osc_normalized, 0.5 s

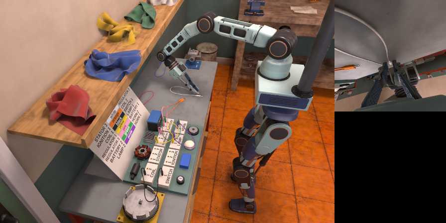R 420 -112 824, -73 24 -64, -31 -95 0, 18. Base. Camera 244 1104 1721, 21 -72 -66, -97 -25 -3

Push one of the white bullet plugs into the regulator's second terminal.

[-0.004, 0.000, -0.009, 0.000, 0.000, 0.000, 0.74, 0.000, 0.000, 0.000]
